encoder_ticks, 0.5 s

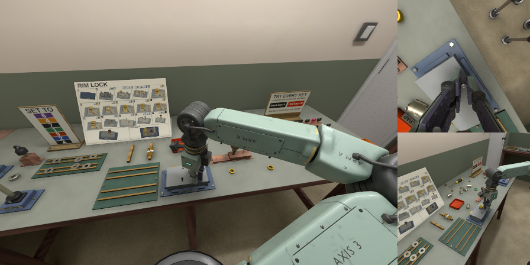R joints 82 109 -72 134 -64 88 -2, 539 -52 55, 0 0 -100, -83 55 0, 8. Torso joints 548. Base. Camera 241 -14 490, 78 -13 -61, -16 -99 0
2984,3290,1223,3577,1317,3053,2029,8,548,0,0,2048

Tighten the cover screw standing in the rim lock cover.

2979,3302,1226,3583,1325,3043,2830,5,547,0,0,2048
